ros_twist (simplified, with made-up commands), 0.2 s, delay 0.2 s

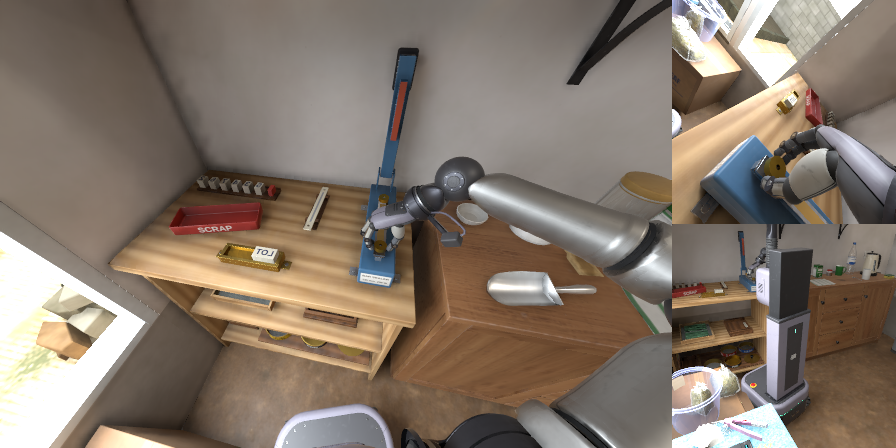R 424 -144 899, 0 0 -100, 32 95 0, 26, tips 14 20 105, 20 58 105, 5 58 105, -9 37 47. Base. Head -7 46. Camera 131 -12 1282, 69 -8 -72, -12 -99 0

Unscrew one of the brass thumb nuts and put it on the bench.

twist: {linear: {x: 0.001, y: -0.001, z: 0.003}, angular: {x: -0.01, y: 0.02, z: -1.80}}
gripper: {position: 0.034}
thumb: {thumb_x: 0.000, thumb_y: 0.000, thumb_z: 0.000}
index: {index_x: 0.000, index_y: 0.000, index_z: 0.000}
middle: {middle_x: 0.000, middle_y: 0.000, middle_z: 0.000}
ring: {ring_x: 0.000, ring_y: 0.000, ring_z: 0.000}
cmd_vel: {linear: {x: 0.000, y: 0.000}, angular: {z: 0.00}}
head: {pan: 0.00, tilt: 0.00}
